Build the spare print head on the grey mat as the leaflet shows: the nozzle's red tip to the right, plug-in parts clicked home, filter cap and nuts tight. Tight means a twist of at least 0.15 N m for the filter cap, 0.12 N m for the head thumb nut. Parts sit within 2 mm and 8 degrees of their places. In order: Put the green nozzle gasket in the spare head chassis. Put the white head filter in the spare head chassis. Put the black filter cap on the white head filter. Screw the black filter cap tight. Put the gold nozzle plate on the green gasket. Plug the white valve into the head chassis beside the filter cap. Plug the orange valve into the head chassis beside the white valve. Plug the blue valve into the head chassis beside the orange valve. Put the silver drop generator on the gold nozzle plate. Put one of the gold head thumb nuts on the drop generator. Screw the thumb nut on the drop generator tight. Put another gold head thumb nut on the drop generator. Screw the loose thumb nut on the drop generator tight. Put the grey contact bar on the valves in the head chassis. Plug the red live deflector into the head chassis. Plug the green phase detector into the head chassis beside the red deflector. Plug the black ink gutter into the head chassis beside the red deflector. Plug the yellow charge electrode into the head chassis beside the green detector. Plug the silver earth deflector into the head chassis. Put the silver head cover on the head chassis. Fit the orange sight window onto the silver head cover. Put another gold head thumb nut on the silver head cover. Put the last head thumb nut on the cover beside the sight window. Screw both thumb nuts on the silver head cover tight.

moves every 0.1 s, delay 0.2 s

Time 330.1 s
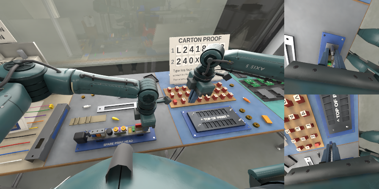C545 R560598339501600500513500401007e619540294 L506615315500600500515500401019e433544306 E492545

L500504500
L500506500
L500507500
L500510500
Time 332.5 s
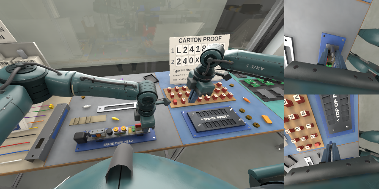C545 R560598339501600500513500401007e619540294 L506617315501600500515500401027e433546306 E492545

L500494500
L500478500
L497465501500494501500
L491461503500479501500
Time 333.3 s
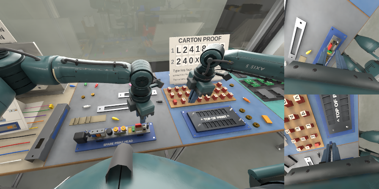C545 R560598339500600500513500401007e619540294 L495600318499600500557501418027e423536304 E492545

L435506518501455502504
L436506518501456502500
L436506518501456503500
L436506518501456503500e467500475
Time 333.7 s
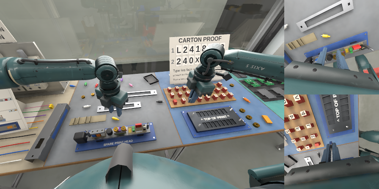C545 R560598339500600500513500401007e619540294 L466602326497600499596503473031e402536294 E492545

L436506518502456503500e472500476
L436506519502456503500e477500478
L436506519502456503504
L436505519503456503500
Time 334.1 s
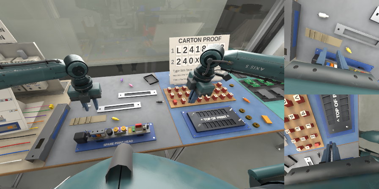C545 R560598339501600500513500401007e619540294 L438605335494600498591506540031e389537283 E492545

L437506518503457504500
L436506519504456504500
L436506519504456504500e496503495
L436505518504456503500e500501501
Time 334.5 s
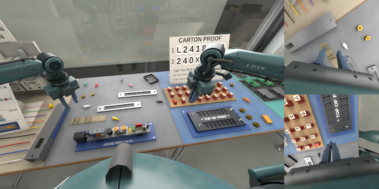C545 R560597339501600500513500401007e619540294 L409607343492600497544507589035e384539277 E492545

L439506518504457503503
L447508516504462504500
L459510513503470504500
L478513508502485502500
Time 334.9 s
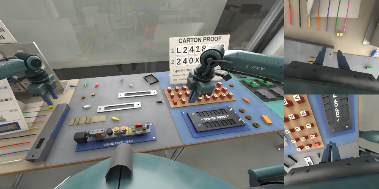C545 R560598339501600500513500401007e619540294 L382611350490599496481502598038e385542279 E492545

L494514504
L500510502
L501504501
hold
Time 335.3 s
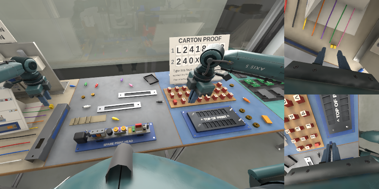C545 R560598339501600500513500401007e619540294 L375616352489599496467500595038e387545281 E492545

hold
hold
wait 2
L497512502
L495523503500501500500
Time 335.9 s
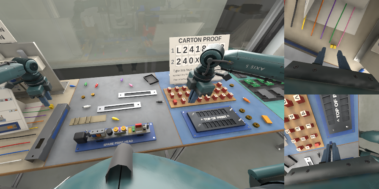C545 R560598339501600500513500401007e619540294 L376616352489599496468500595038e387545281 E492545

L496524502
L497518501
L498510500
hold
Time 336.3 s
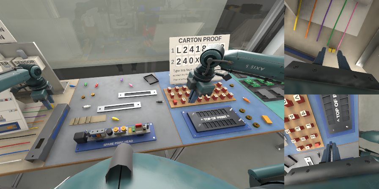C545 R560598339501600500513500401007e619540294 L374625353489599496469500595038e390550284 E492545

hold
L500500500500501500462
hold
hold
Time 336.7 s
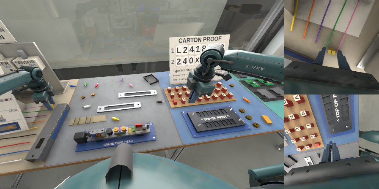C545 R560598339501600500513500401007e619540294 L374626353489599496469500595032e390551284 E492545

hold
hold
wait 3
L502485501
L505469501500502500500e493481495
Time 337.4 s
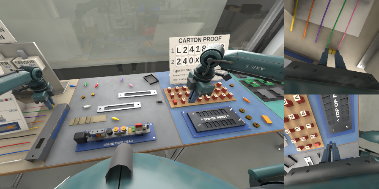C545 R560598339501600500513500401007e619540294 L373626353489599496470500595021e390551284 E492545

L510459500499515498500e491476493
L517460497497530496500e490478491
L534472489496540496500
L550487482496545496500
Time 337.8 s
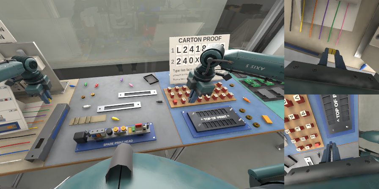C545 R560598339501600500513500401007e619540294 L378610353490599497493502600021e386541281 E492545

L558493479497547495500
L561495478497547494500
L561495478498547495500e498494497
L560495478498547495500
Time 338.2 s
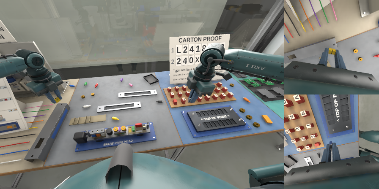C545 R560598339501600500513500401007e619540294 L406605343495600499567504574021e382539275 E492545

L561494478499548495500
L562495478500548495500
L562495478500547496500
L561495478501547496500e513497516
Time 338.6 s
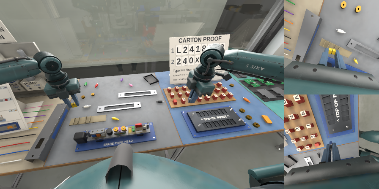C545 R560598339501600500513500401007e619540294 L429603334500600500598500519021e383538276 E492545

L560494478502547496500e516495518
L561494478502548496500e521497522
L561494478503547497500e525500524
L559495479503546497500e527500524
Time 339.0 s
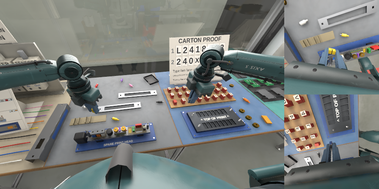C545 R560598339501600500513500401007e619540294 L457601325505600501585496448021e391537285 E492545

L556496480504545497500e529500523
L551498482504541497500e530501521
L539507486503531498500e524505516
L525517491502519498500e516510510
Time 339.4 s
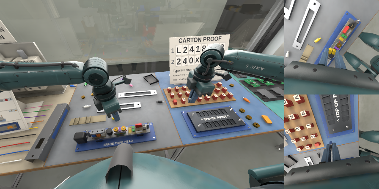C545 R560598339501600500513500401007e619540294 L482598315510599502533499405021e404536295 E492545

L512524496501509499500
L503527499
L500525500
L500520500
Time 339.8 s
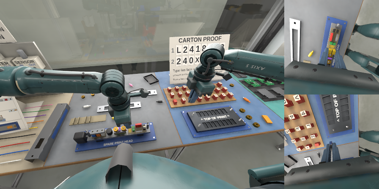C545 R560598339501600500513500401007e619540294 L489610313511599502515500401021e410542299 E492545

L500513500
L500506500
hold
hold
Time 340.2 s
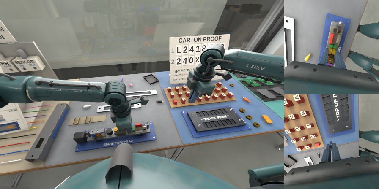C545 R560598339501600500513500401007e619540294 L489614313512599502515500401021e410545299 E492545

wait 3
L499500499500500499500
L498499499
L499499499
hold
hold
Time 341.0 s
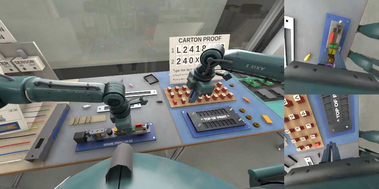C545 R560598339501600500513500401007e619540294 L488614313512599502515500401021e409545298 E492545

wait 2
L500502500
L500503500
L500503500
L500503500
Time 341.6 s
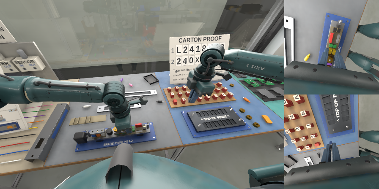C545 R560598339501600500513500401007e619540294 L488614313512599502515500401021e409546298 E492545

L500504500
L500505500
L500508500
L500510500
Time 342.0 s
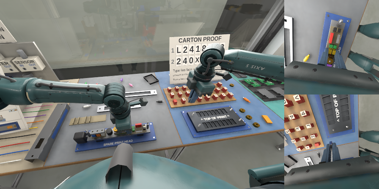C545 R560598339501600500513500401007e619540294 L488616313512599502515500401021e409546298 E492545

L500512500
L500514500
L500515500499500501500
L500514500
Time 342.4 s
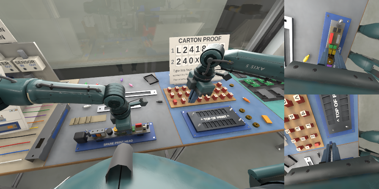C545 R560598339501600500513500401007e619540294 L489616313513599502515501401021e409547299 E492545

L499510500
L500506500
L500502500
L500500500
L500499500
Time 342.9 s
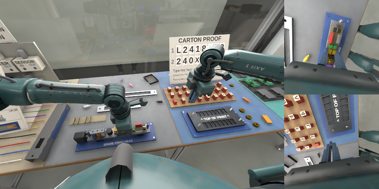C545 R560598339501600500513500401007e619540294 L488616313512599502515500401021e409547298 E492545

hold
hold
L500499500500500500510
L500499500500500501508
hold
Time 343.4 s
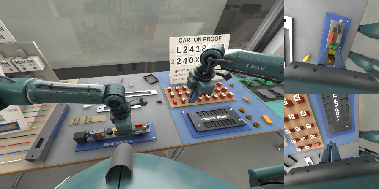C545 R560598339501600500513500401007e619540294 L488616313513599502515500401021e409547298 E492545

hold
L499492500e498491500
L499477500
L496467500500507500500
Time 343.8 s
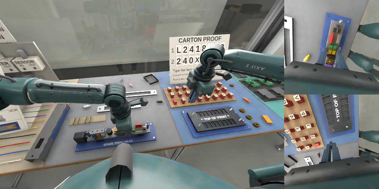C545 R560598339501600500513500401007e619540294 L488615313512599502515500401029e409545298 E492545

L488463501501518501503
L472472502502526502509
L451488503502530503500
L437500503502531503507
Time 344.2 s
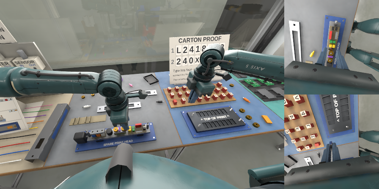C545 R560598339501600500513500401007e619540294 L484601313511599502497502400036e403537295 E492545

L433504503502531503500e456500460
L434504504502532503506e462499459
L434503504501532503500e467500458
L434503504501532503507e471503458
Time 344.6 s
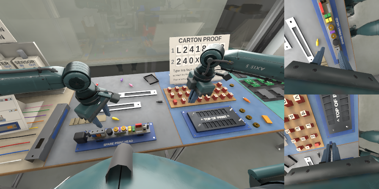C545 R560598339501600500513500401007e619540294 L457600315507600501451505413049e384537278 E492545

L434503504501532502500e476502458
L433503504501532502507
L435503504500532503500
L438502504500530503505
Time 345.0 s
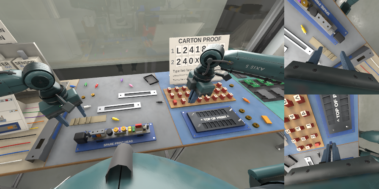C545 R560597339501600500513500401007e619540294 L427601316504600501416504446062e373538259 E492545

L446503503500527502500
L460504503500520502500
L477508502500512501500
L490509501500506501500e499499497
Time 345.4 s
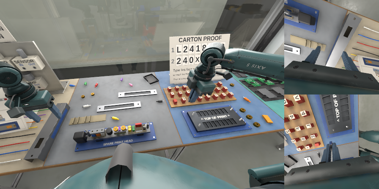C545 R560597339501600500513500401007e619540294 L401602318501600500401501486070e370539250 E492545

L496506500e500498500
hold
L500501500500500500500
hold
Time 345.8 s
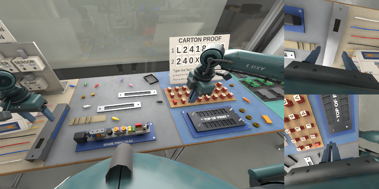C545 R560598339501600500513500401007e619540294 L397606318500600500400500494070e370540249 E492545

hold
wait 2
L499513500500499500500
L499526500
L499530500500499500500
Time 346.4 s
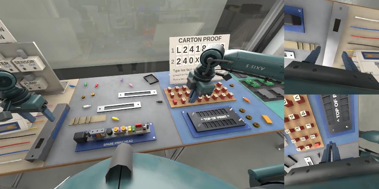C545 R560598339501600500513500401007e619540294 L396609318500600500400500493070e370540249 E492545

L500528500
L500523500
L500519500
L500511500
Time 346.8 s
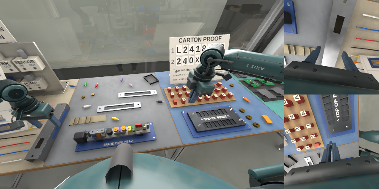C545 R560598339501600500513500401007e619540294 L396620318500600500400500492070e370544251 E492545

hold
L500500500
L500500500500500500460
L500500500500500500460
L500500499500500500460
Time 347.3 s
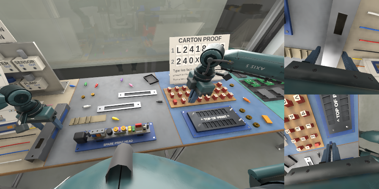C545 R560598339501600500513500401007e619540294 L396623318500600500400500492070e370545252 E492545

L500500499500500500460
L500500500500500500460
L500500500500500500490
L500500500500500500490
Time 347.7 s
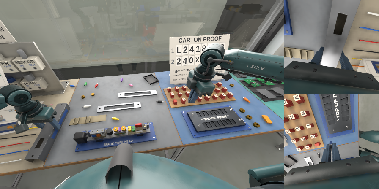C545 R560598339501600500513500401007e619540294 L396623318500600500400500492049e370545252 E492545

L500500500500500500490
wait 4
R485500493 L500486500
R469499486 L500471500500497500500
R455498480 L501461501501486500500
R446499475 L505458501500474500500
R442499473500499501500 L519459502500465500500
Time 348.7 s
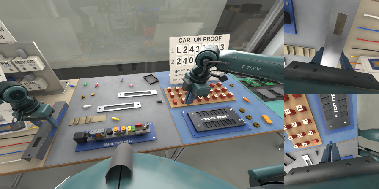C545 R550598335501600500513500401007e614540300 L396615318500600500401500487049e370542249 E492545

R441498473e458496531 L533463504500459500500e505486514
R441499473 L541467505500457501500e508484523
R442499474 L544473505500457501500e509488525
R447500476 L546483505500456500500e511491527
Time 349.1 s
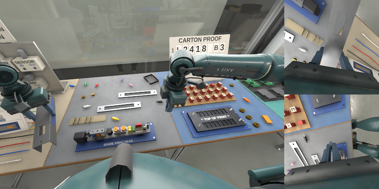C545 R524597323501600500514500401007e595539314 L407597319500600500423500436049e371536255 E492545

R455503479500499501500 L547493505500456499500e515493531
R469512485 L546502505500460500500e516497531
R482520492 L542508504501465500500e517499529
R492522497 L531509503501473500500e513501521
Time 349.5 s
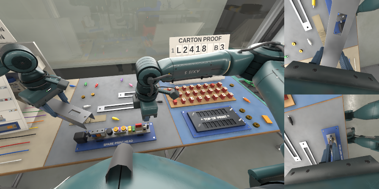C545 R501600312500600500515500401007e575540321 L430592321500600500486500401049e378534268 E492545

R498519499 L521506502500482499500e511499515
R500512500500500500500 L511503502500491499500e505500507
R500505500
R500501500
